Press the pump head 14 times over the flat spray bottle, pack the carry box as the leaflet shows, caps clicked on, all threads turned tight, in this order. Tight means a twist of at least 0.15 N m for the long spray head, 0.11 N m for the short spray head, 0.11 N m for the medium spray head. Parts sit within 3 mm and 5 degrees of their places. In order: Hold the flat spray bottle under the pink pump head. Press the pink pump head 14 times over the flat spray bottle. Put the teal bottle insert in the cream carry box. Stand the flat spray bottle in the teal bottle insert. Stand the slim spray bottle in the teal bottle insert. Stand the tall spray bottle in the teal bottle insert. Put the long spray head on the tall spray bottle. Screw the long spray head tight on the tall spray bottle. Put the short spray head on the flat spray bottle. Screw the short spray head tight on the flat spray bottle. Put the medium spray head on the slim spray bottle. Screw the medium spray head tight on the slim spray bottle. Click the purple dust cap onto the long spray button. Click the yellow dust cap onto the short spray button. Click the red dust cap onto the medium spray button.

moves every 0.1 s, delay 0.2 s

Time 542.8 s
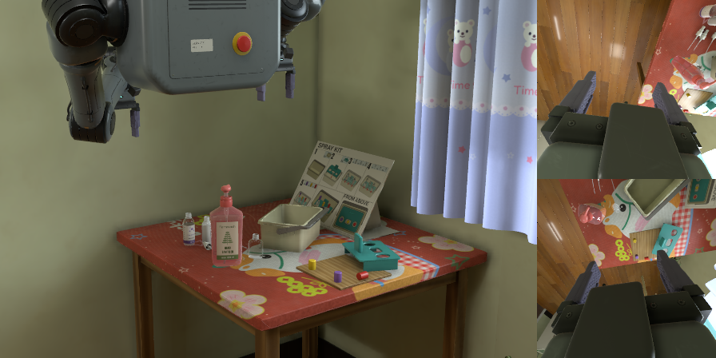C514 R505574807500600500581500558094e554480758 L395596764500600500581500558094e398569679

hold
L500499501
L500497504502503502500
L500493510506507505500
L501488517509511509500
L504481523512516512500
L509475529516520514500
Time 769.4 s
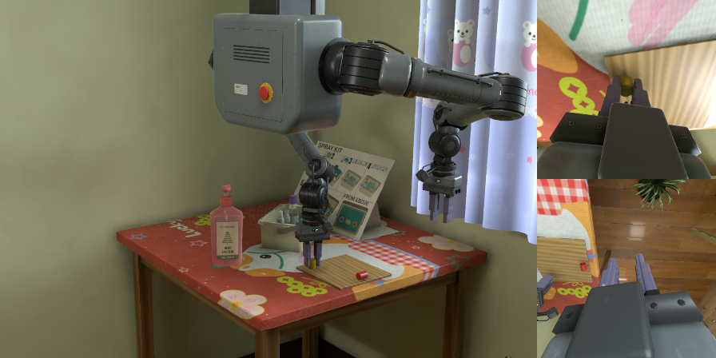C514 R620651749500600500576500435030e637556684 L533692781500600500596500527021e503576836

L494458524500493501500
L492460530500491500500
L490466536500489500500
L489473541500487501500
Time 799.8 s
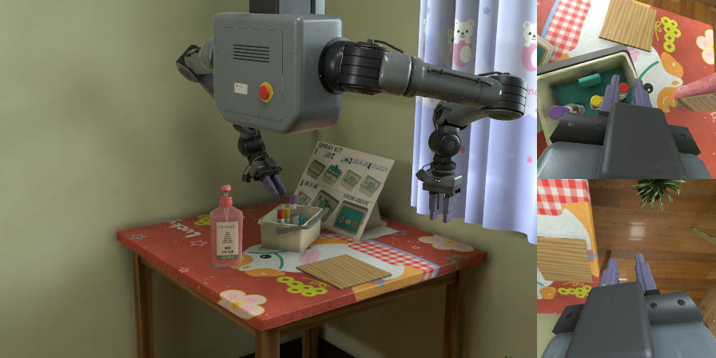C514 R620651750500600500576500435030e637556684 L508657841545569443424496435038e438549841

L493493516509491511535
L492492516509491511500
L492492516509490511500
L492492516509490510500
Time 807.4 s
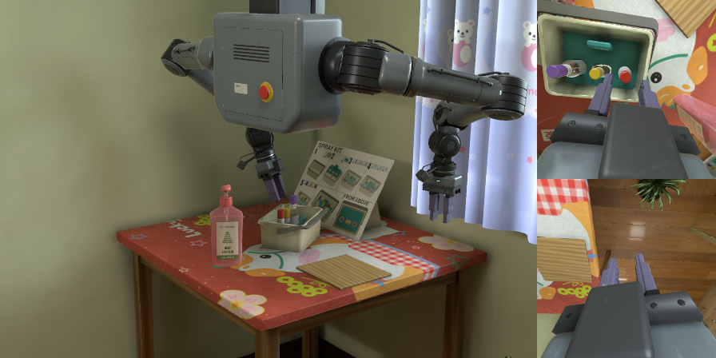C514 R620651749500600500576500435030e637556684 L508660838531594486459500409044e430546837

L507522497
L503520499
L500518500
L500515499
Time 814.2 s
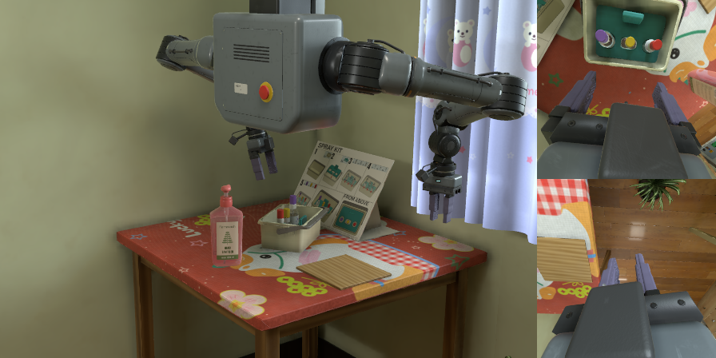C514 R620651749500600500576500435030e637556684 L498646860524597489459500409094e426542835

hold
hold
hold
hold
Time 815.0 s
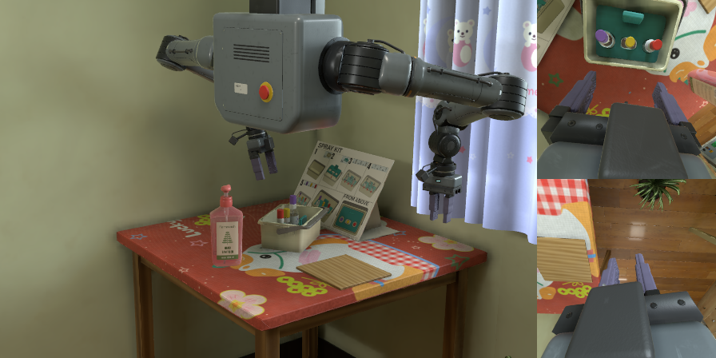C514 R620651749500600500576500435030e637556684 L498646860524597489459500409094e426542835

hold
hold
hold
hold
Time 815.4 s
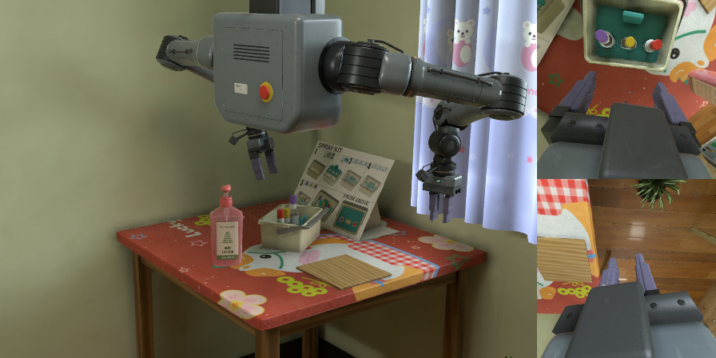C514 R620651749500600500576500435030e637556684 L498646860524597489459500409094e426542835

hold
hold
hold
hold
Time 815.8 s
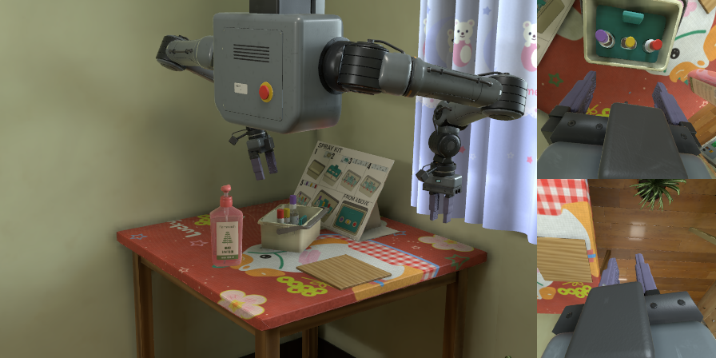C514 R620651749500600500576500435030e637556684 L498646860524597489459500409094e426542835

done
